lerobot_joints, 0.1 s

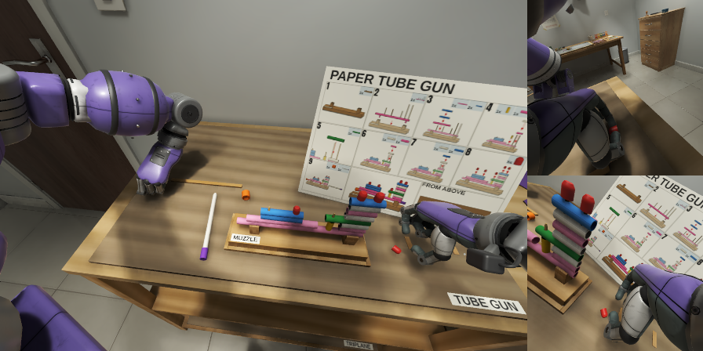R joints 99 60 -79 126 55 -58 45, 472 -125 52, -4 8 -100, 89 46 0, 13, tips 17 27 107, 18 66 108, 6 44 74, -10 40 66. L joints 126 68 -120 89 99 -106 -140, 354 461 18, -8 33 -94, 97 24 0, 2, tips 18 -34 106, 18 -57 108, 7 -44 67, -10 -41 60. Torso joints 374. Base. Head 28 46. Camera 174 38 434, 61 33 -72, 47 -88 0
{"right_j1.pos": 98.8, "right_j2.pos": 60.2, "right_j3.pos": -79.2, "right_j4.pos": 125.8, "right_j5.pos": 55.5, "right_j6.pos": -58.4, "right_j7.pos": 45.3, "right_grip.pos": 13, "right_thumb_x.pos": 17.2, "right_thumb_y.pos": 27.1, "right_thumb_z.pos": 106.7, "right_index_x.pos": 17.7, "right_index_y.pos": 66.3, "right_index_z.pos": 108.0, "right_middle_x.pos": 6.1, "right_middle_y.pos": 43.6, "right_middle_z.pos": 74.0, "right_ring_x.pos": -9.9, "right_ring_y.pos": 40.2, "right_ring_z.pos": 66.0, "left_j1.pos": 126.1, "left_j2.pos": 67.9, "left_j3.pos": -119.8, "left_j4.pos": 89.3, "left_j5.pos": 99.3, "left_j6.pos": -106.2, "left_j7.pos": -139.7, "left_grip.pos": 2, "left_thumb_x.pos": 18.1, "left_thumb_y.pos": -34.0, "left_thumb_z.pos": 105.9, "left_index_x.pos": 18.4, "left_index_y.pos": -57.1, "left_index_z.pos": 107.9, "left_middle_x.pos": 6.6, "left_middle_y.pos": -44.1, "left_middle_z.pos": 67.1, "left_ring_x.pos": -10.0, "left_ring_y.pos": -41.4, "left_ring_z.pos": 59.7, "t1.pos": 373.5, "forward.pos": 0.0, "left.pos": 0.0, "turn_left.pos": 0.0, "pan.pos": 28.1, "tilt.pos": 46.0}

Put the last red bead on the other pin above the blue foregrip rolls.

{"right_j1.pos": 96.1, "right_j2.pos": 57.0, "right_j3.pos": -78.1, "right_j4.pos": 129.0, "right_j5.pos": 44.0, "right_j6.pos": -69.2, "right_j7.pos": 65.4, "right_grip.pos": 14, "right_thumb_x.pos": 17.3, "right_thumb_y.pos": 27.1, "right_thumb_z.pos": 106.8, "right_index_x.pos": 17.5, "right_index_y.pos": 65.9, "right_index_z.pos": 107.9, "right_middle_x.pos": 6.1, "right_middle_y.pos": 43.7, "right_middle_z.pos": 74.5, "right_ring_x.pos": -10.4, "right_ring_y.pos": 40.2, "right_ring_z.pos": 66.1, "left_j1.pos": 126.1, "left_j2.pos": 67.9, "left_j3.pos": -119.8, "left_j4.pos": 89.3, "left_j5.pos": 99.4, "left_j6.pos": -106.2, "left_j7.pos": -139.7, "left_grip.pos": 0, "left_thumb_x.pos": 17.9, "left_thumb_y.pos": -35.5, "left_thumb_z.pos": 104.9, "left_index_x.pos": 19.0, "left_index_y.pos": -53.4, "left_index_z.pos": 106.2, "left_middle_x.pos": 6.6, "left_middle_y.pos": -43.8, "left_middle_z.pos": 66.8, "left_ring_x.pos": -10.0, "left_ring_y.pos": -41.8, "left_ring_z.pos": 59.4, "t1.pos": 373.5, "forward.pos": 0.0, "left.pos": 0.0, "turn_left.pos": 0.0, "pan.pos": 27.9, "tilt.pos": 46.0}
